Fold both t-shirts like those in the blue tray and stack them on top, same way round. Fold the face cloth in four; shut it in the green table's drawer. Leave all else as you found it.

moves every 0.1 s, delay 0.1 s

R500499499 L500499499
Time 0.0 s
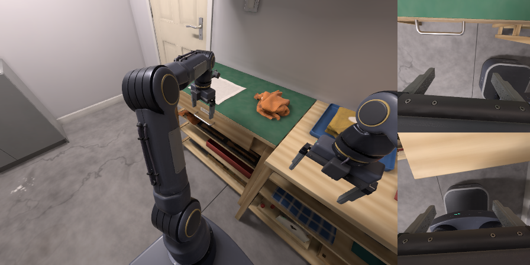C546 R575597293500600500565500424110e573539215 L502613389500600500565500424110e473543317 E550546

E492500
E470499
E438498
E404496
E375495
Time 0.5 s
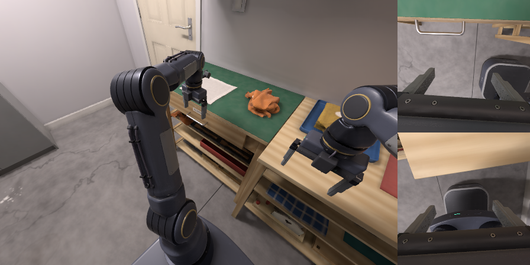C546 R568597300500600500572500430110e574539222 L487613389500600500572500430110e465543315 E544545

E355494
E344494
E348494
E364495
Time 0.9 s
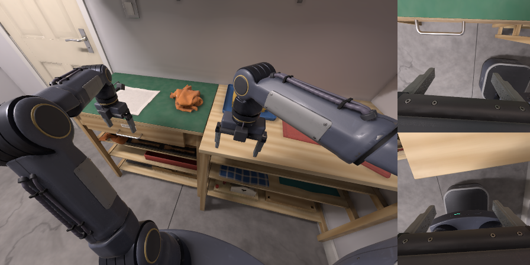C545 R519598326500600500598500478110e565539263 L403614359500600500598500478110e424544284 E513544

E391496
R501500499 E426497
hold
hold
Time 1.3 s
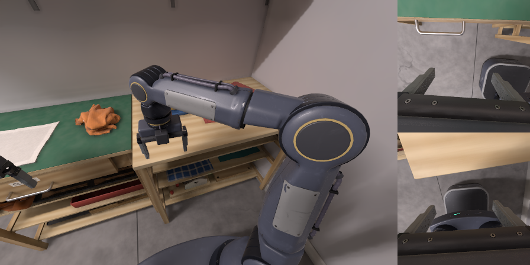C544 R468598324500600500596500529110e539540291 L351614296500600500596500529110e406544241 E483543

hold
hold
hold
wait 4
Re500497500 Le500497500
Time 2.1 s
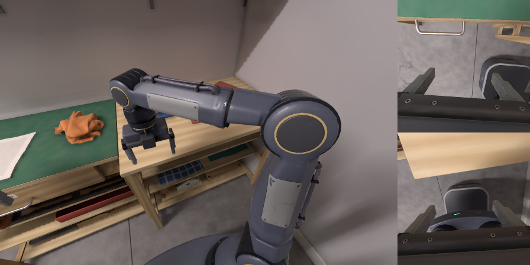C543 R462598322500600500594500534110e535540293 L347614287500600500594500534110e405544235 E480543

hold
Re500493501 L501500499e499493501
Re500491501 Le499492501
Re500489501 Le498489501
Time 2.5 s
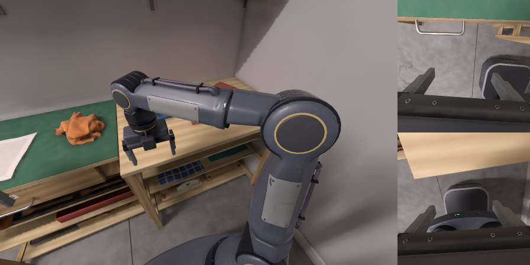C543 R462600322500600500594500534110e535540293 L347616287500600500594500534110e405545235 E480543

R501501499e500489501 Le498490502
Re500488502 Le498489502
Re499487502 Le498487502
Re499485502 Le497486503
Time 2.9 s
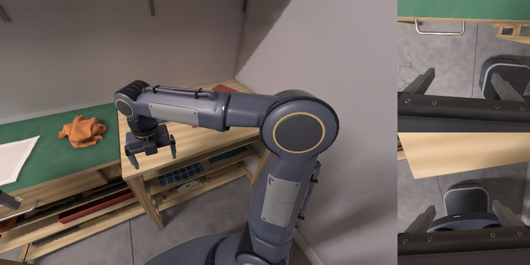C543 R462606322500600500594500534110e535541294 L347621287500600500594500534110e404545236 E480543

Re499484502 Le497485503
R501500500e498483502 Le497484504
Re498482503 Le496484504
Re497482503 L501499500e496483504
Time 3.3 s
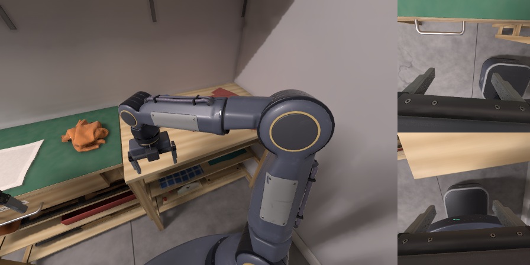C543 R462613322500600500594500534110e535541295 L347628287500600500594500534110e403546237 E480543

Re497481503 Le495483505
Re497480504 Le495482505
Re496480505 Le494482506
Re495480505 Le494482506
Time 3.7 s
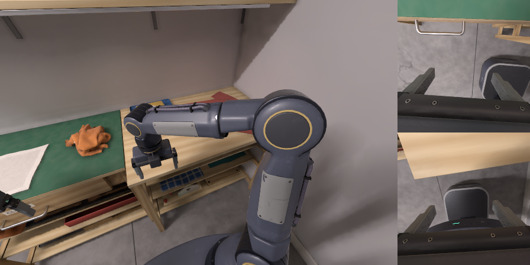C543 R463621322500600500594500534110e533542296 L347637287500600500594500534110e401548239 E480543

Re495481504 Le494483506
Re494481504 Le494483506
Re494481505 Le494483507
Re493481506 Le493484507
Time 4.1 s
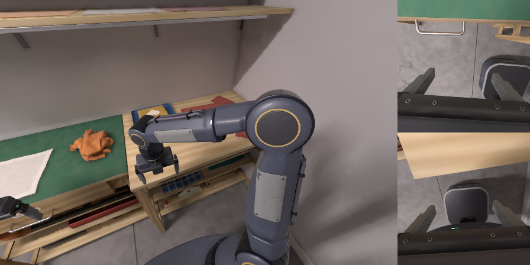C543 R462630322500600500594500534110e531543298 L347646287500600500594500534110e399549241 E480543

Re493482506 Le493484507
Re493482506 Le493485507
Re492483506 Le493486507
Re492483506 Le492486507
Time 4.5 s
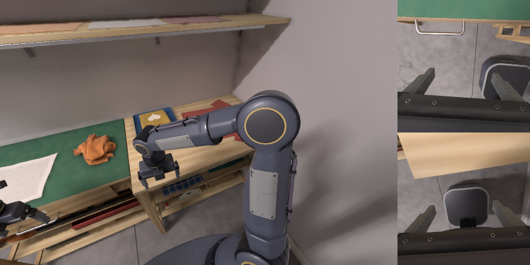C543 R463639322500600500594500535110e528544300 L347655287500600500594500534110e396552244 E480543

Re491483506 Le492486508
Re491483507 Le492486508
Re491483507 Le492487508
Re490484507 Le492487508
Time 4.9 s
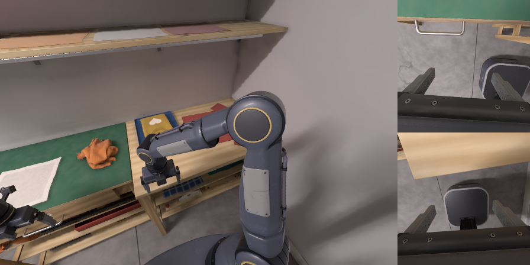C543 R463648322500600500594500534110e525546302 L347663287500600500594500534110e393555247 E480543

Re490484506 Le492488508
Re490485507 Le492488508
Re489485507 Le491488508
Re489485507 Le491489508
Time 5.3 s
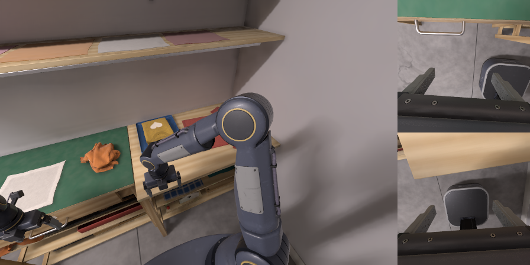C543 R463657322500600500594500534110e521548305 L347672287500600500594500534110e390558250 E480543

Re488485507 Le491489508
Re488486507 Le491490508
Re490488506 Le493491507
Re492490505 Le494493506
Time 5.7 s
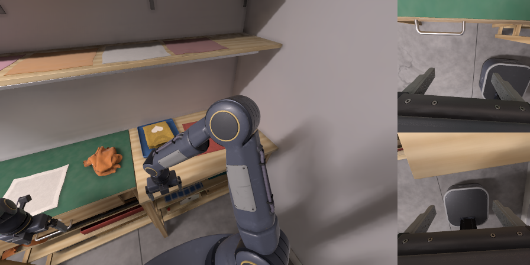C543 R463666322500600500594500534110e516551308 L347681287500600500594500534110e386563253 E480543

R501498499e493492504 L501498499e495494504
Re494493504 Le495495504
Re494494503 Le496496504
hold
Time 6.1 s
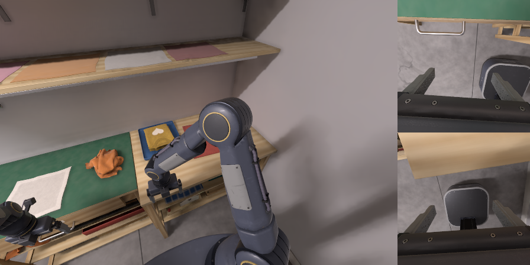C543 R463671322500600500594500534110e513553310 L347686287500600500594500534110e384565255 E480543

Re496496502 Le498497502
hold
L501497500
Re499499502 Le499499501
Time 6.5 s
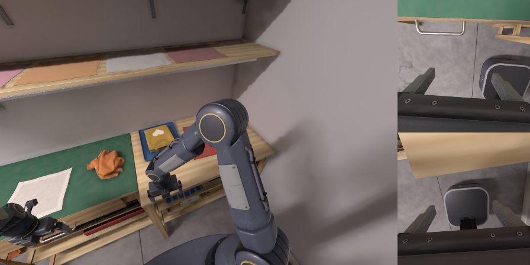C543 R463673322500600500594500534110e511553310 L347688286500600500594500534110e383566256 E480543

hold
hold
hold
hold
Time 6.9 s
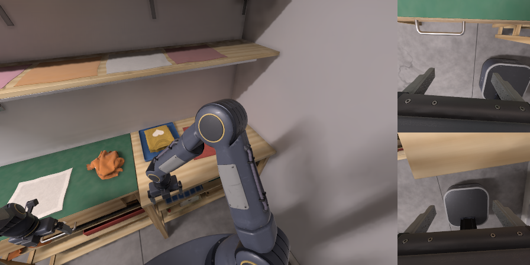C543 R463674322500600500594500534110e511554311 L347689287500600500594500534110e383567256 E480543

hold
Re508505511
Re515510522
Re519514527
Re519517527
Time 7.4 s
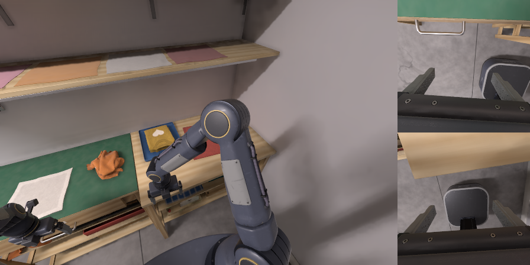C543 R463674322500600500594500534110e514556315 L347689287500600500594500534110e383567256 E480543

Re519520527
Re519522528 L501499499
Re519525528
R502500499e519529528
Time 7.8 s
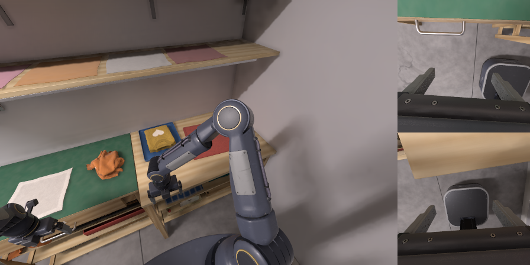C543 R463673322500600500594500534110e522563326 L347689286500600500594500534110e383567256 E480543

Re518532527
Re517536526
Re516540525
Re514545524
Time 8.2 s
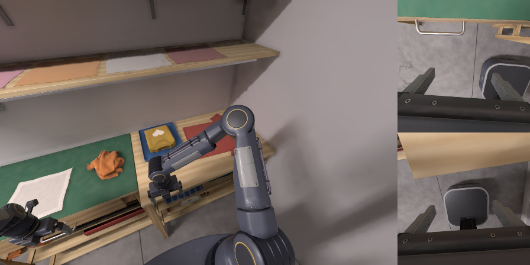C544 R463673322500600500594500534110e529576337 L347689286500600500594500534110e382567256 E480543

Re513547522
Re510551519
Re509554516
Re504557512
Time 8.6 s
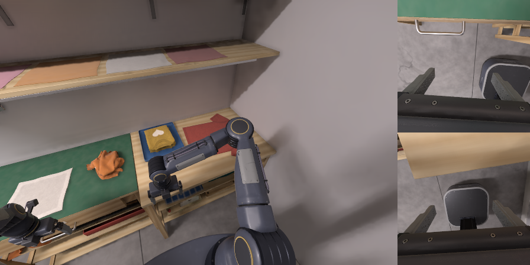C544 R463673322500600500594500534110e535594345 L347689286500600500594500534110e382567256 E480543

Re502552508
R501500500
Re500511501
hold
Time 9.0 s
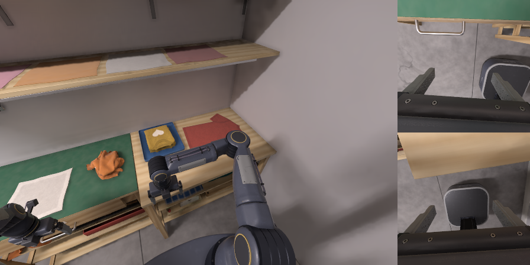C544 R463674322500600500594500534110e536613349 L347689286500600500594500534110e382567256 E480543

hold
R501499499
hold
R502499499500498500500
R505500499500495499500e500493499
R509501499501492497500e501487499
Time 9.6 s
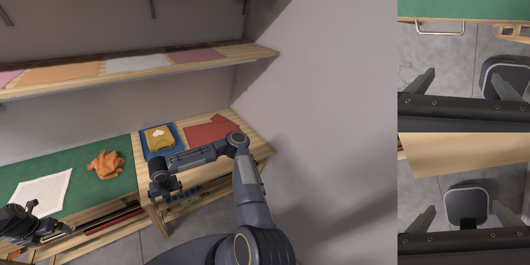C544 R463673322500600500594500535110e536614349 L347689286500600500594500534110e382567256 E480543

R512500499501488496500e500483498
R514500498500485495500e500478497
R518500499499482494500e503473496
R522500500499480493500e503469494
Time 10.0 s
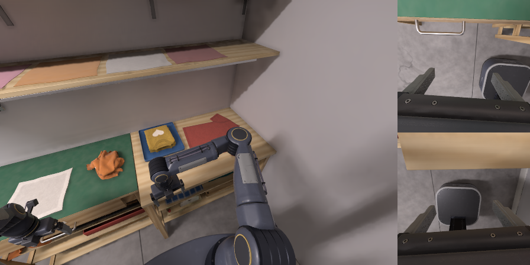C544 R467674321505600501587495549110e536607348 L347689286500600500594500534110e382567256 E480543

R525498501499478492500e503466492
R528497501498477491500e502463489
R531496503496477491500e504460486
R533494504495477491500e505458483
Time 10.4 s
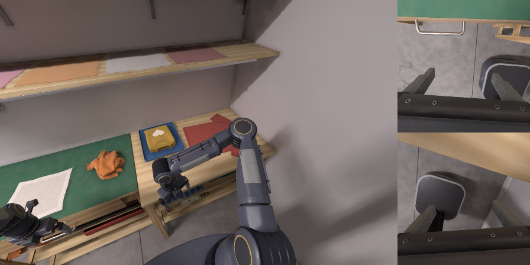C544 R476674322516599503567487574110e538593345 L347689286500600500594500534110e382567256 E480543

R534492504494478491500e506457480
R535490504493478492500e506457476
R536487504492479493500e508456472
R535485504491481495500e510458470
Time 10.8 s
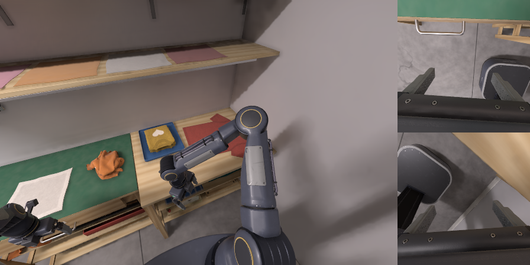C544 R490671324528596501538488592110e540575337 L347689286500600500594500534110e382567256 E480543

R534483504491482497500e511460467
R531483503491484500500e512463465
R528482502492485502500e512466462
R526482502493486504500e513470461
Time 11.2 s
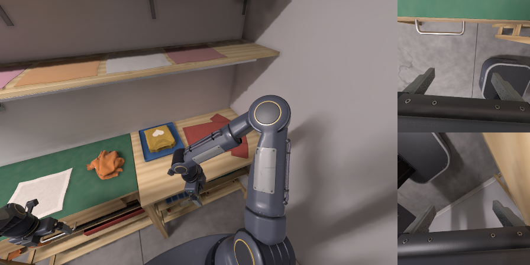C544 R503665326532595497513498599110e545559323 L347689286500600500594500534110e382567256 E480543

R523481501494487506500e514473460
R521482501495488507500e515477461
R517483501497488508500e514481462
R515484501498489509500e514485464
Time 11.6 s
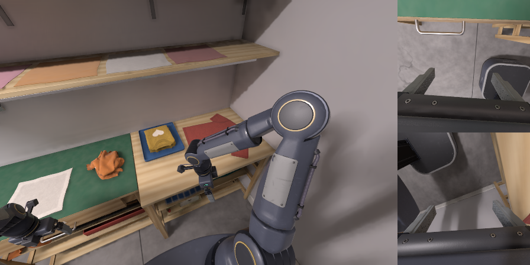C543 R513657326525597494494507600110e551547307 L347689286500600500594500534110e382567256 E480543

R512485500499490510500e514487466
R510487500500491510500e513490469
R507488501502492509500e512493473
R506489501502494508500e511495476
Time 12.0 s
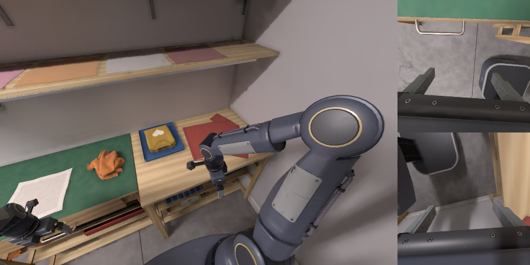C543 R517651327513599495479507597110e557542293 L347689287500600500594500534110e382567256 E480543

R505491501502495507500e509497480
R504493501502496506500
R503494500502497504500
R502496500501498503500
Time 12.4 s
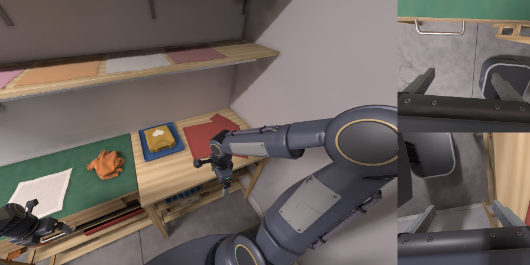C543 R519648328502600499471502596110e561540284 L347689287500600500594500534110e382567256 E480543

hold
hold
hold
hold
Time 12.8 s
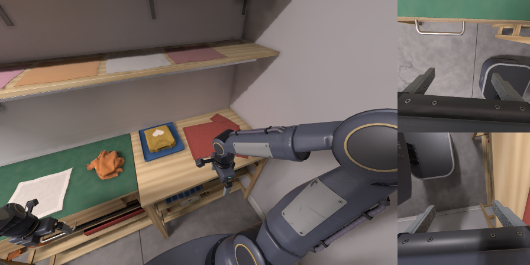C543 R519647328500600500469500595110e562540282 L347689287500600500594500534110e382567256 E480543

hold
R502499499
R502499498
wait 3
L501499500
L507498506500502499500
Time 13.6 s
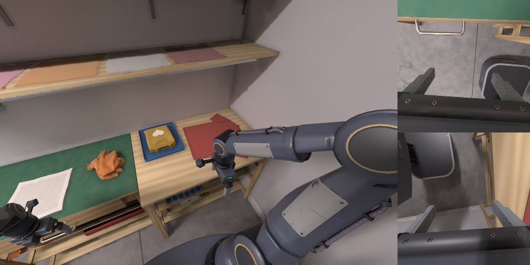C543 R520647328500600500469500595110e562540282 L347689287500600500594500534110e382567256 E480543

L519495517501507498500
L536491531502514495500e505496504
L553485542502521493500e507494505
L569479549502528493500e510493507
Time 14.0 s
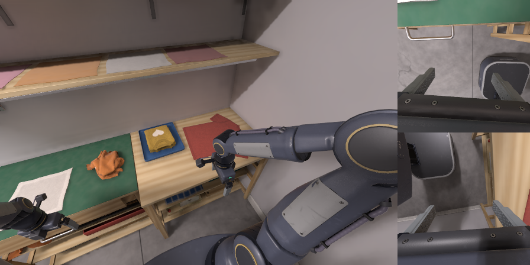C543 R520647328500600500469500595110e562540282 L354687293504600501597496525110e384566258 E480543

L582473550502533493500e513491508
L592467547502537494500e515490508
L597461539502541495500e516489509
L595458527502542498500e517489508
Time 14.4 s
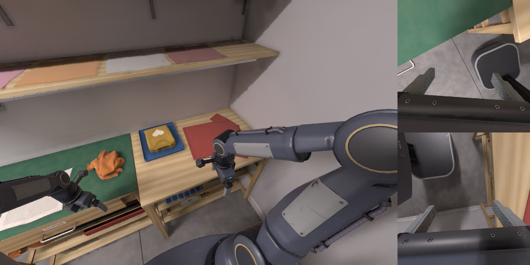C543 R520647327500600500469500595110e562540282 L386677313513599499597487480110e389562261 E480543

L591457516503542501500e516489506
L584458507504541503500e516490505
L572461500504538504500e515491504
L559466495504533505500e513493503
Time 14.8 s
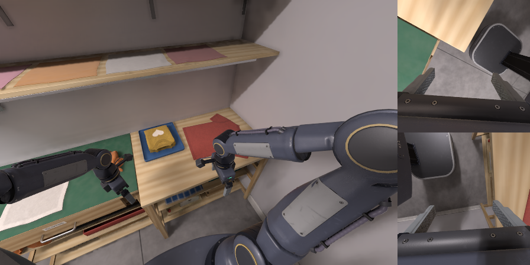C544 R520647327500600500469500595110e562540282 L423660322511599495569489429110e396557263 E480543

L546472493505527506500e510494502
L534479493504520505500e508496502
L521486495503513503500e505498502
L509494497501506501500
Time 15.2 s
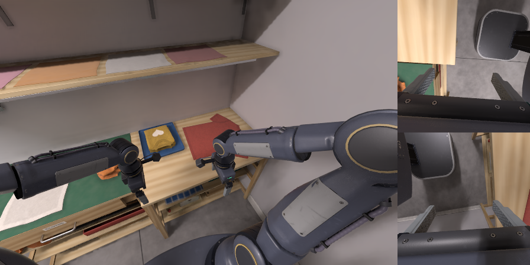C543 R520647328500600500469500595110e562540282 L443648320501600499536499407110e400554264 E480543

L502498499
hold
hold
hold
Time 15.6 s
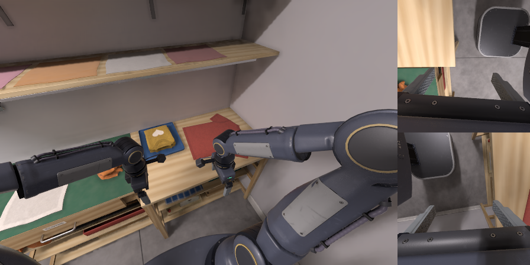C543 R520647328500600500469500595110e562540282 L445647319500600500531500405110e401554264 E480543

hold
hold
L500499498
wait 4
B503495500
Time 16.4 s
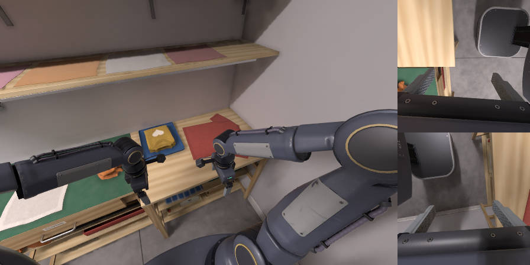C543 R520647328500600500469500595110e562540282 L445647319500600500531500405110e401554264 E480543

B509487500
B515477500
B521469500
B525461500
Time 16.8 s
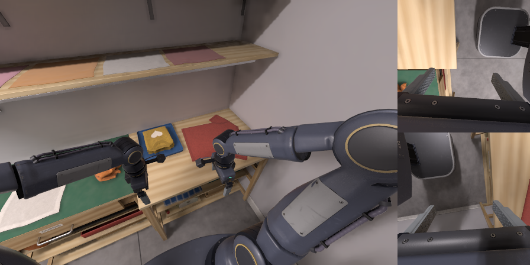C543 R520646328500600500469500595110e562540283 L445647320500600500531500405110e402554265 E480543

B530455501
B534449501
B536446500
B538442500
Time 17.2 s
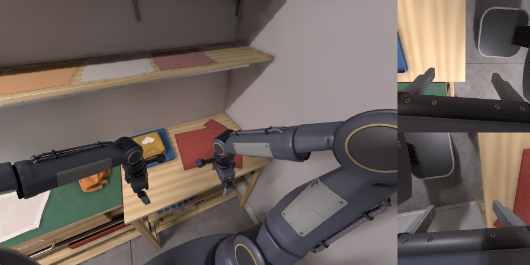C543 R520647328500600500469500595110e562540282 L445647319500600500531500405110e401554264 E480543

B540440501
B541439501
B539441500
B536445500
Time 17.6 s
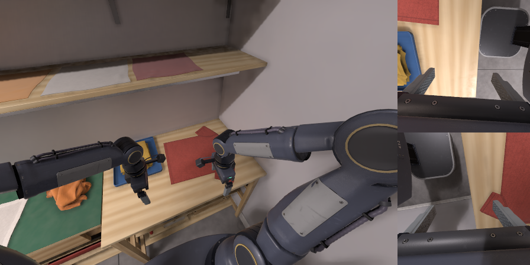C543 R520647328500600500469500595110e562540282 L445647319500600500531500405110e401554264 E480543

B534448500
L500499498 B530455500
B526461501
B520470501
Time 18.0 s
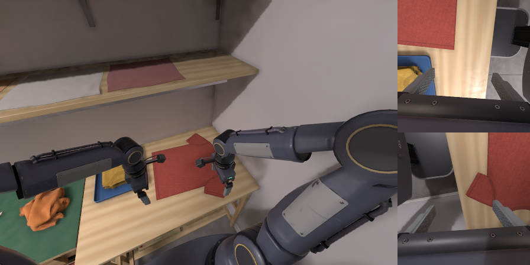C544 R519647327500600500469500595110e561540281 L445647319500600500531500405110e401554264 E480543

B515477500
B508487500
hold
hold
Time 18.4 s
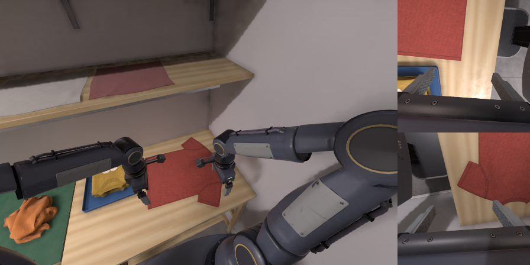C544 R519647327500600500469500595110e561540280 L445647318500600500531500405110e400554263 E480543

hold
hold
hold
hold
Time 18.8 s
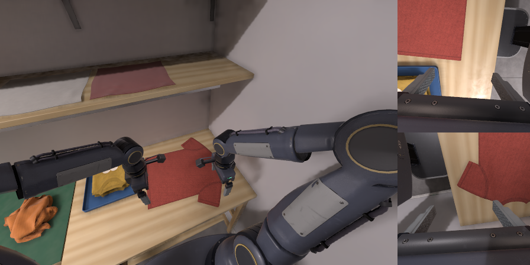C543 R520647328500600500469500595110e562540282 L445647319500600500531500405110e401554264 E480543

hold
E501501
E512512
E532532
E548548
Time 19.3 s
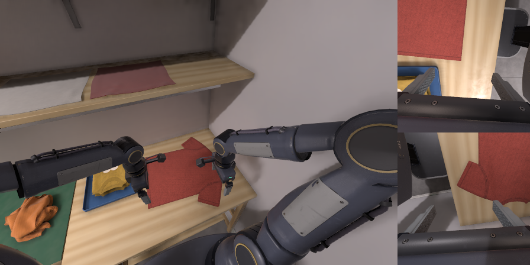C544 R520646327500600500470500595110e562540281 L446646320500600500530500405110e401554265 E480543

E546546
hold
hold
hold
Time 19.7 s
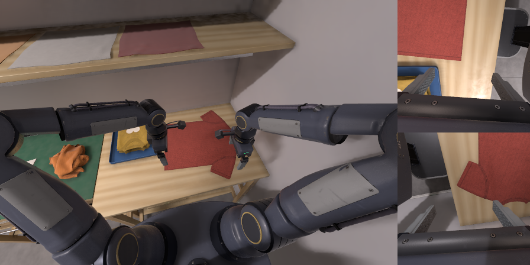C554 R538643324500600500487500599110e571536271 L463643329500600500513500401110e409550283 E490553

hold
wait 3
R500501499 L500501499
R500506499e500507501 L500506499e500507501
R500514499e500515500 L500514499e500515500
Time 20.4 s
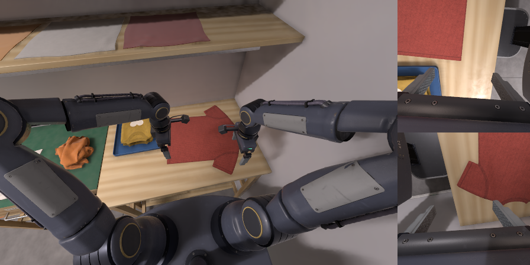C555 R539642323500600500489500599110e571536270 L465642330500600500512500401110e410550285 E491554

R500521499e500522501 L500521499e500522500
R500526499e499523503 L500526499e500524502
R500526499e499523504 L500526499e500524503
R500525499e499522503 L500525499e500523502
